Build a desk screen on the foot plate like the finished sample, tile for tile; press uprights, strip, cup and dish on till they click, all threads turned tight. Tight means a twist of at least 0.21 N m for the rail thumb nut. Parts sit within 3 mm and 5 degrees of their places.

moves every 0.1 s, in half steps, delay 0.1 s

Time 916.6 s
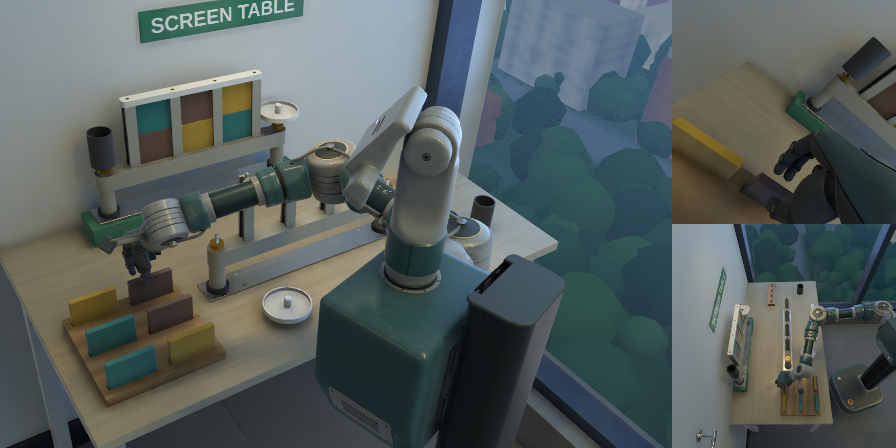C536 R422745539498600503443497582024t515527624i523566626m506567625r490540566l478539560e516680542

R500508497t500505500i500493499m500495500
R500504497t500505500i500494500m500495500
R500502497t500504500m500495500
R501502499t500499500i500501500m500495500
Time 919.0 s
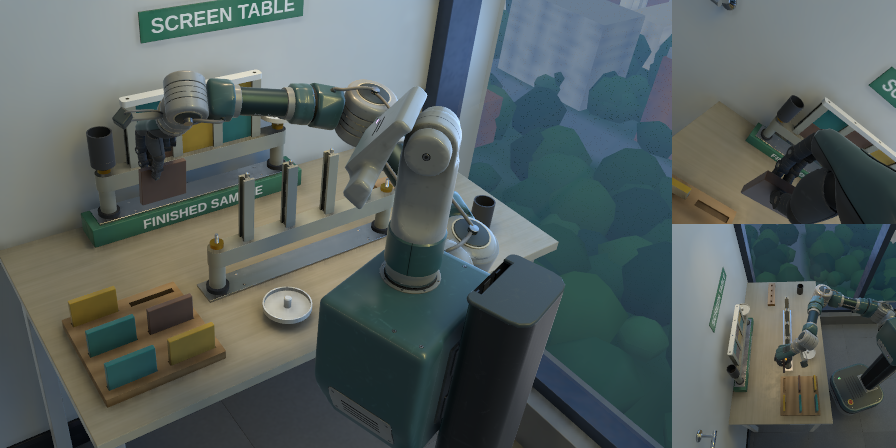C536 R434683546495600501443496582007t515535624i524556626m507557625r490542556l478542551e530651547

R594460551499500501500
R596466553
R597464551
R597464551500500500500
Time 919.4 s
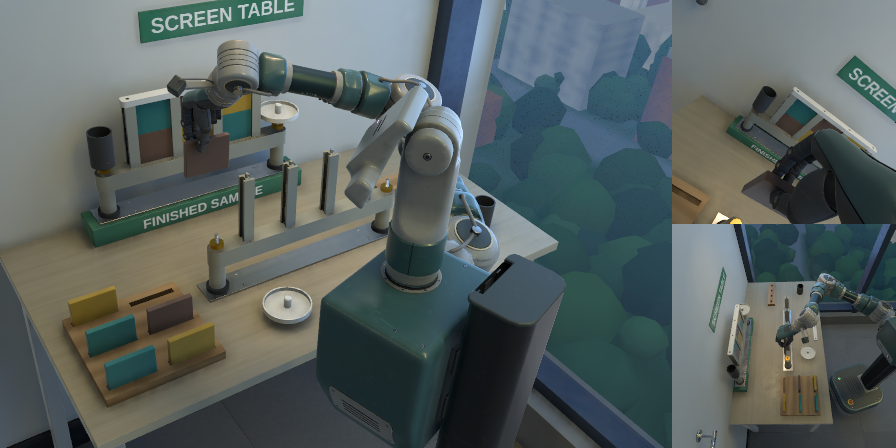C536 R454675557494600500443497582007t515535624i524556626m506557625r490542556l478542551e549650553

R594470551
R590494550499500501500
R580522543
R551540528499502501500
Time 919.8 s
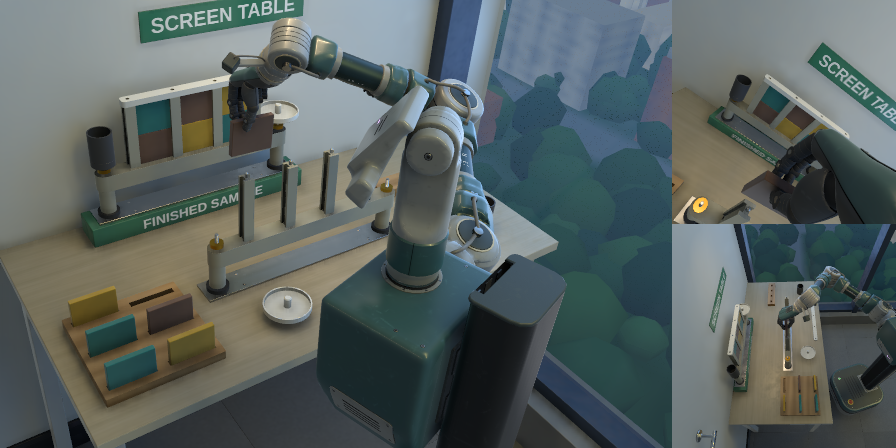C536 R472669567493600499443496582007t515535624i524556626m506557625r490543556l478542551e569653554

R522542509
R503530497
Ri497488495
hold
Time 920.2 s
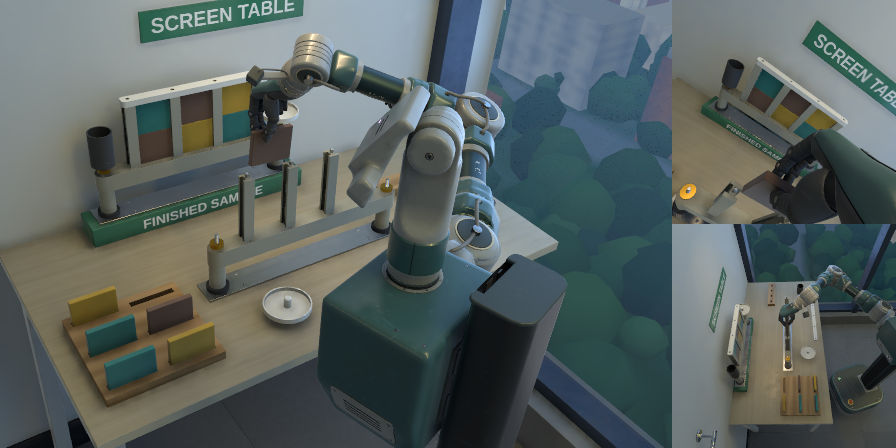C536 R481677572492600498444497583007t515535624i524556626m506557625r490543556l478542551e577658554

hold
hold
R500504497
R500508497501502499500
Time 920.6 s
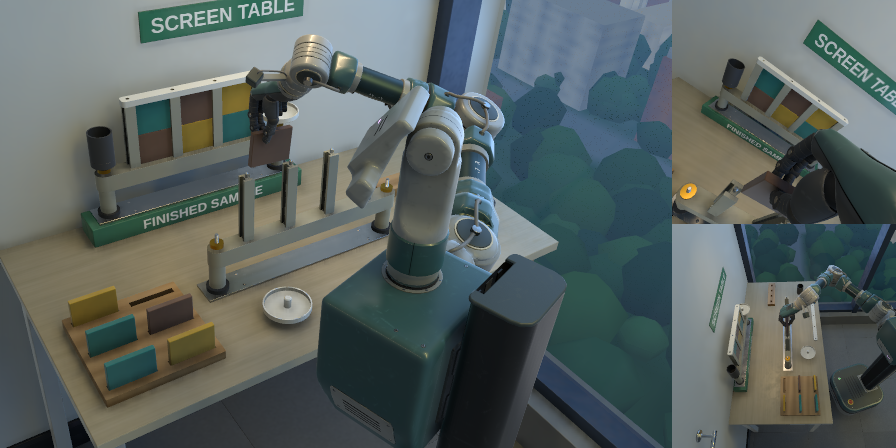C536 R481678572492600498444497583007t515535624i524556626m506557625r490543556l478542551e577658554

R500510497
R498510496500504500500
R501510496499504499500
R501510496
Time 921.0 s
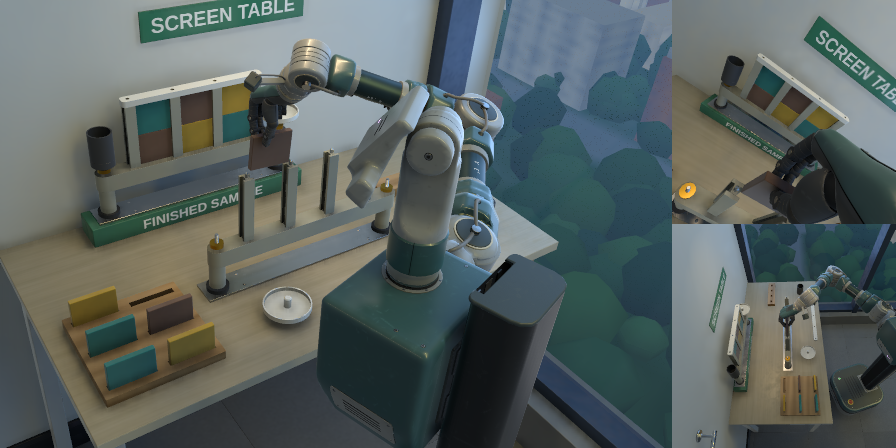C536 R481680572493600499445497583007t515535624i524556626m506557625r490543556l478542551e577658554

R498506496
R498504496
R498506496
R501506496
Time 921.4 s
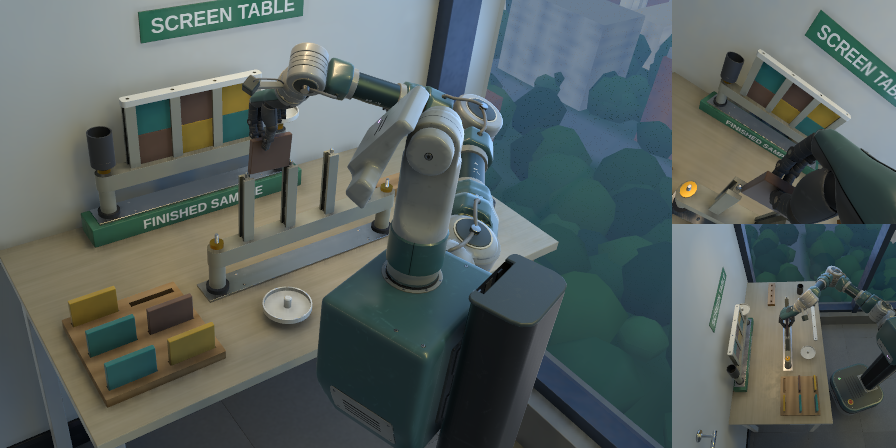C536 R480682572493600498446498584007t515535624i524556626m506557625r490543556l478542551e576659555

R504504498
R503502500501500499500
R498506496504500496500
R494508492507500493500
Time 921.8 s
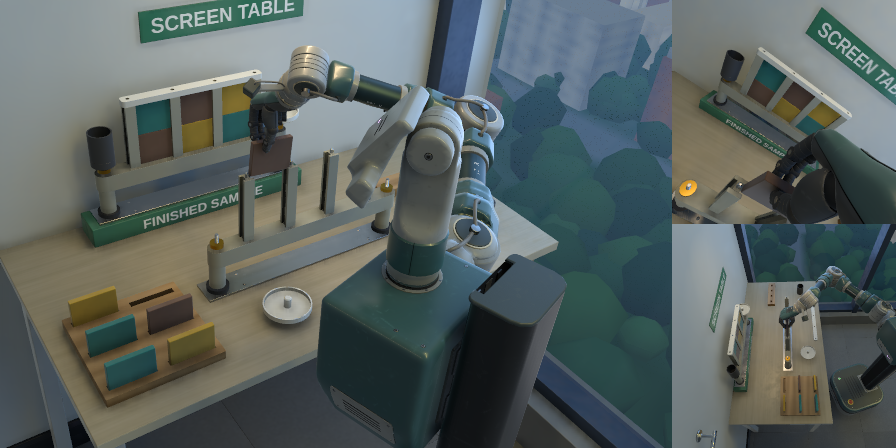C536 R481683572494600498446498584007t515535624i524556626m506557625r490543556l478542551e577659555

R494510492505500494500
R495508493504500496500
R498506496
hold
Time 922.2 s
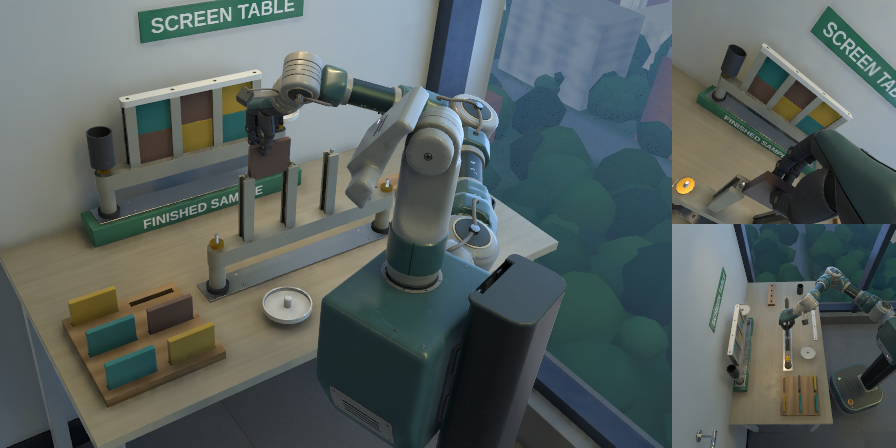C536 R480685571498600502446497584007t515535624i524556626m506557625r490543556l478542551e575659555

hold
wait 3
R500498494
hold
hold
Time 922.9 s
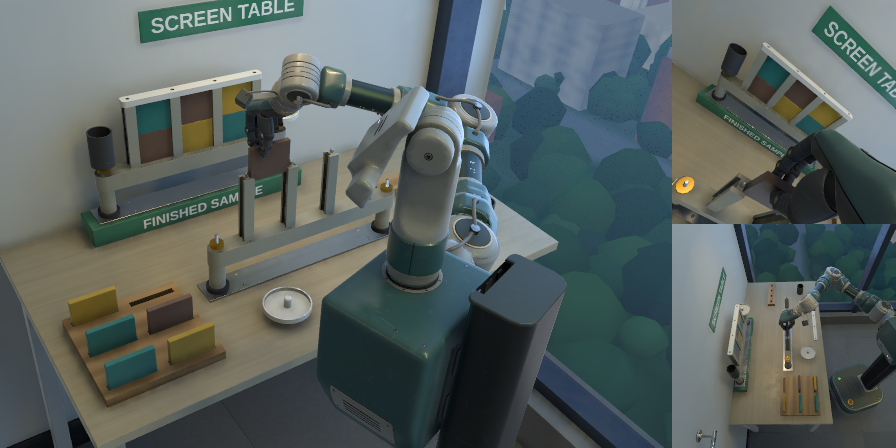C536 R480686571498600502446497584007t515535624i524556626m506557625r490543556l478542551e574659555

R500498497
Rt504517494i497488495m500493497
R500500497
R500518497
R500538497
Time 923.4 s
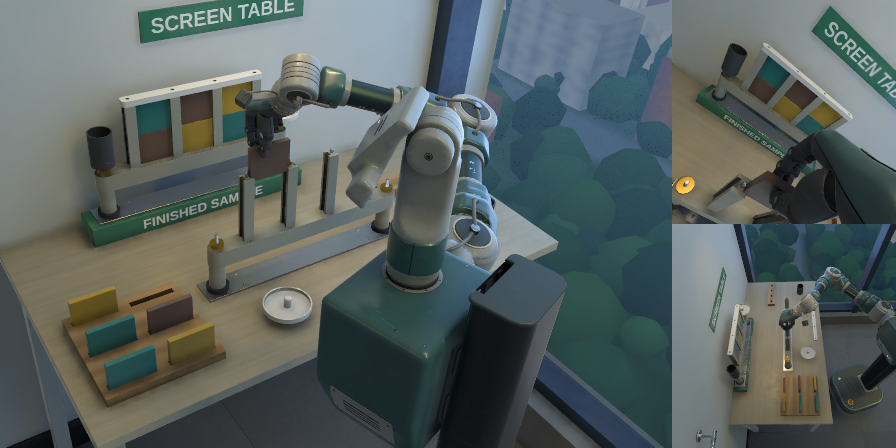C536 R480686571498600502446497584007t515534624i523556626m507557625r490543556l478542551e574659555

R500556497
R500562497499502499500e510518501
R501566496e508512500
R500566494e508514500
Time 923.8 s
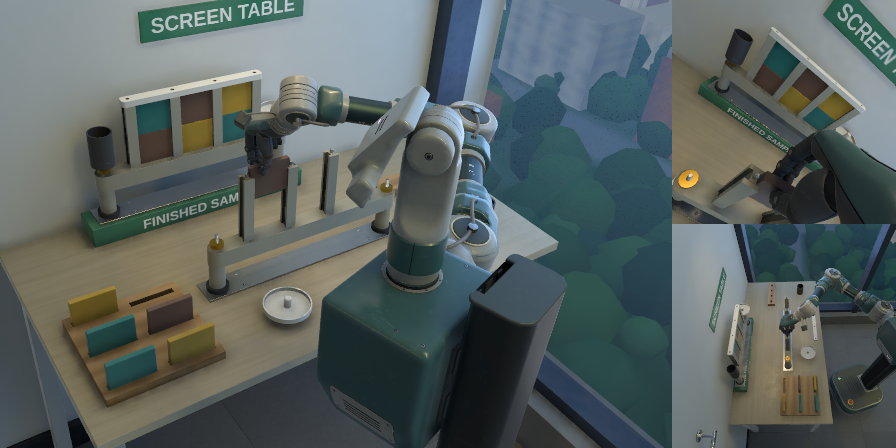C536 R480698571499600502446498584007t515534624i523556626m507557625r490543556l478542551e575662555

R500564494e510522501
R501564496
R501564496
R500560494
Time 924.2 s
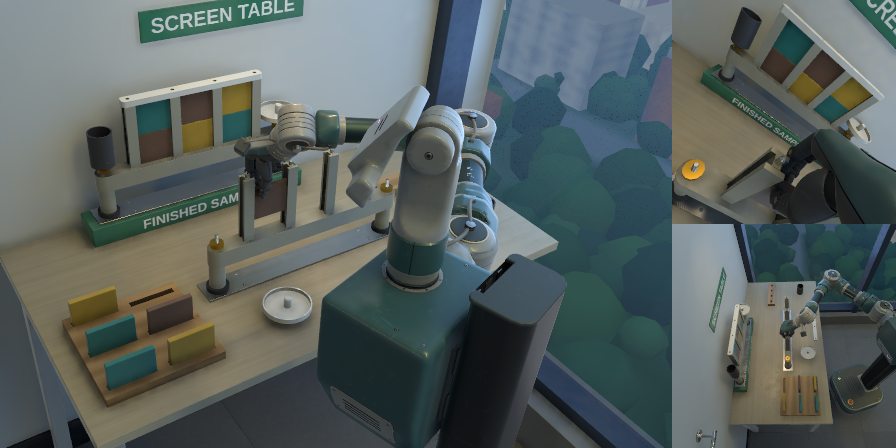C536 R480712571499600502446498584007t515535624i523556626m507557625r490543556l478542551e576666555

R500546494
R500532494
R500516494
R500506494
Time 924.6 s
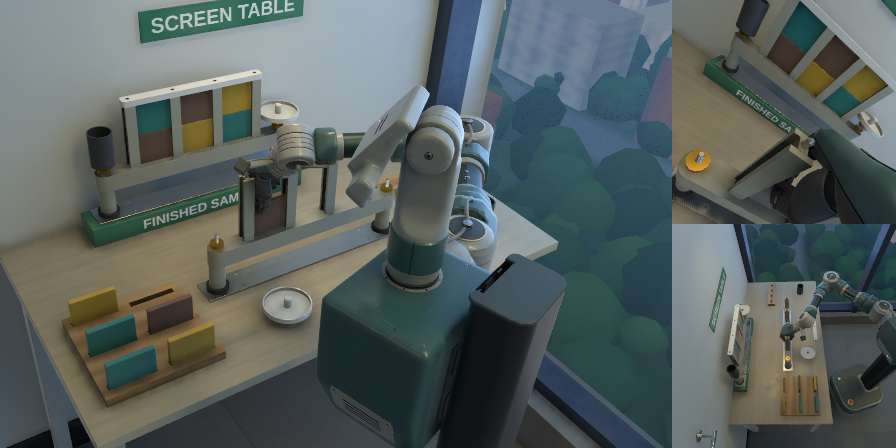C536 R480721571499600502447498584007t515535624i523556626m507557625r490543556l478542551e576669555

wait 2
Rt502509497i499493497m499496498
R498498496t500501500i500499500m500499500
R498496496t500499500i500501500m500501500
Rt500499500i500501500m500501500
R501494496t501498500i500502500m500502500
R500490497t501498500i500502500m500503500
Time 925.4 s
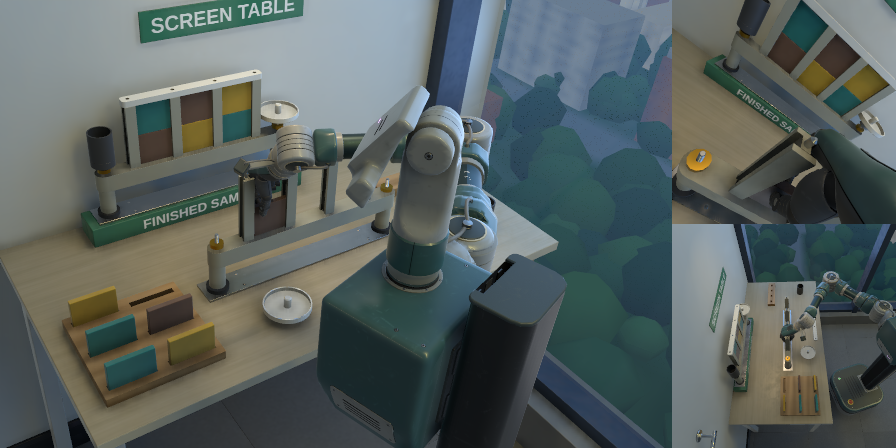C536 R479721571499600502446498584011t514533624i524558626m507559625r490543556l478542551e576670555

R500480497t501494500i500509500m500507500r500498502l500499501
R500464497t500496500i500507500r500498506l501498505
R501436499r500500505l500499503
R501410499r500500503l501499506
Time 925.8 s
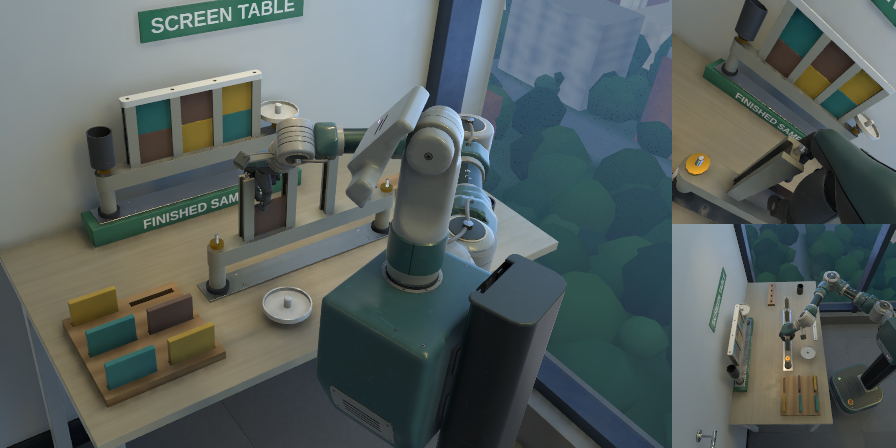C536 R479715571499600502446498584022t515528624i524566626m507566626r490540560l478540554e576668555

R500392497t500499500r500500502
R495390490r500500502
R486412465r500500502e476464500
R475442436r500500502l500500501e465466500
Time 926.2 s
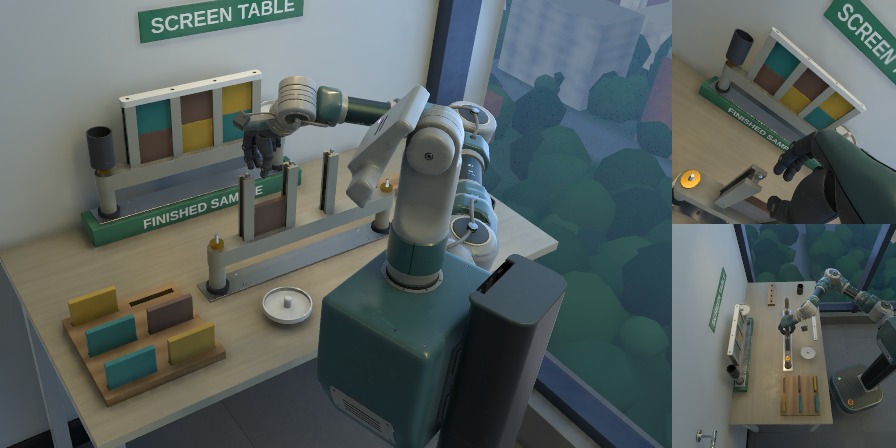C536 R479694570498600502447498584024t515527624i524566626m507566626r490541563l479540558e575663555

R467488412500498500500r500500502
R463524404
R462546403500498500500r500500502
R460548401r500499501
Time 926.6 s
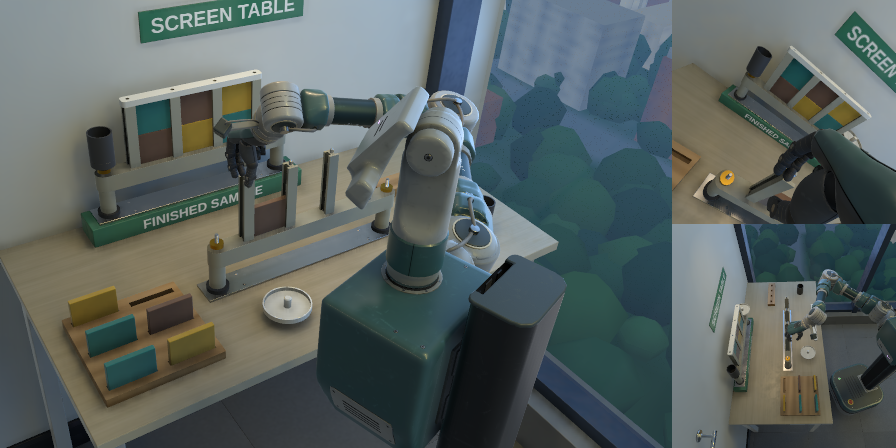C536 R473692555499600502446498584024t515527624i524566626m507566626r490541565l479540559e566658555

R462550400
R462548400500498500500
R460548401
R460546401
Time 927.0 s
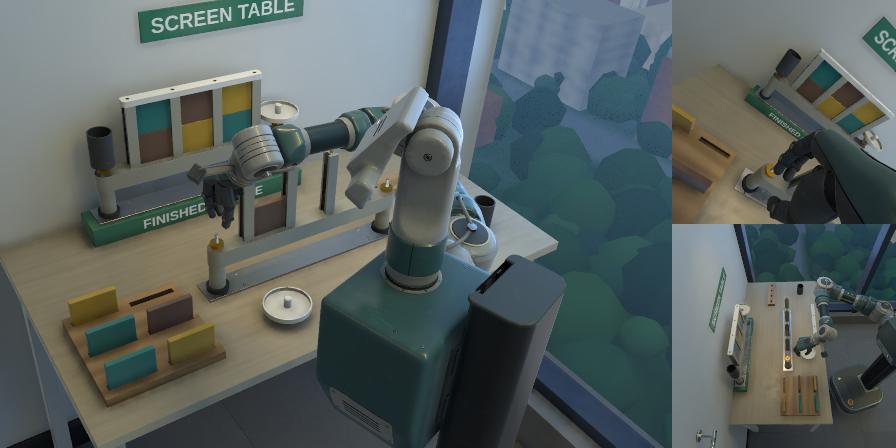C536 R463703532498600502445497583024t515527624i524566626m507566626r490540566l479540559e550660555

R460548401500498500500
R462550403
R465558408
R468568416499498501500
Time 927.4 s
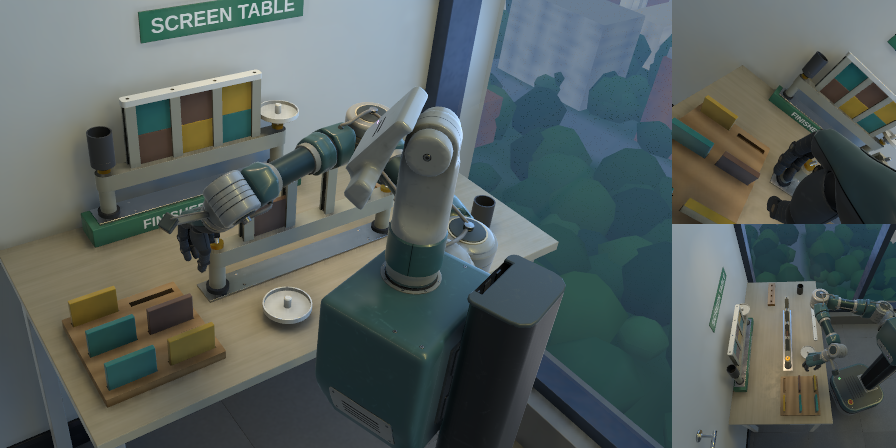C536 R455714512498600503444497583024t515527624i524566626m507566626r490540566l479540559e530663550

R476582434
R485590454
R492578473
R497556486500498500500
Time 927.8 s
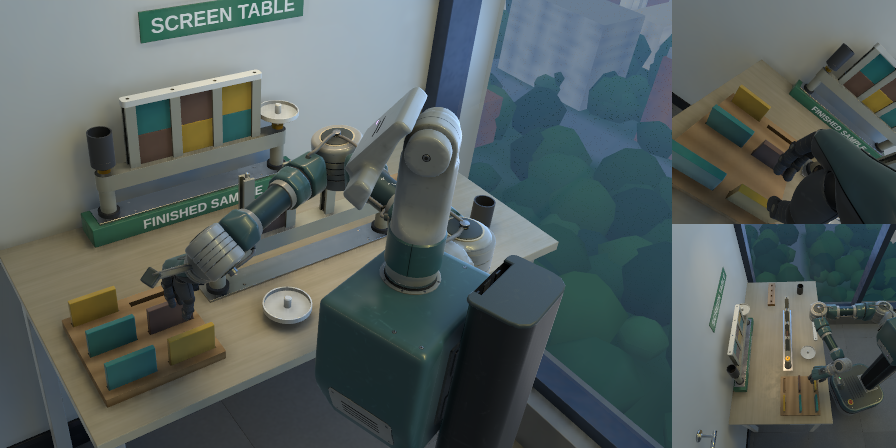C536 R450729501498600502443497582024t515527624i524566626m507566626r490540566l479540559e517673543

R500530494
hold
hold
hold
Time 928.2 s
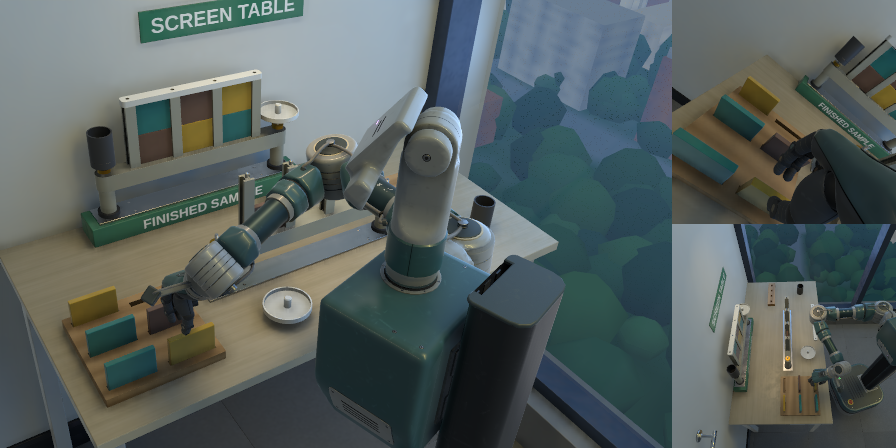C536 R450737500498600502443497582024t515527624i524566626m507566626r490540566l479540559e516677542

R499516501
R499534501501500501500
R500544500
R500542497t500503500i500495500m499496500
